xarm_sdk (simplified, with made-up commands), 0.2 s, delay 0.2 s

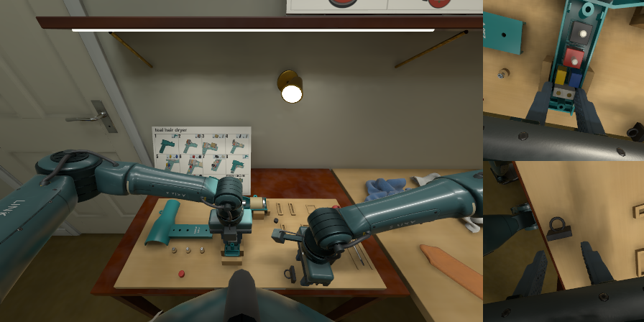R 280 -165 790, 0 0 -100, 100 -7 0, 48. L 359 29 797, 0 0 -100, 0 -100 0, 32. Base. Head 0 38. Camera 116 0 1289, 79 0 -61, 0 -100 0
right.set_servo_cartesian([279.6, -165.2, 789.9, -179.8, -0.1, 86.1])
right.set_gripper_position(370)
left.set_servo_cartesian([358.9, 29.0, 796.8, 179.9, 0.1, -0.1])
left.set_gripper_position(246)
base.move(0.0, 0.0, 0.0)
head.move(0.1, 37.9)

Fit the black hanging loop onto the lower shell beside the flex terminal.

right.set_servo_cartesian([279.7, -153.1, 790.0, -179.8, -0.1, 86.1])
left.set_servo_cartesian([365.5, 57.4, 836.3, 180.0, 0.1, 15.5])
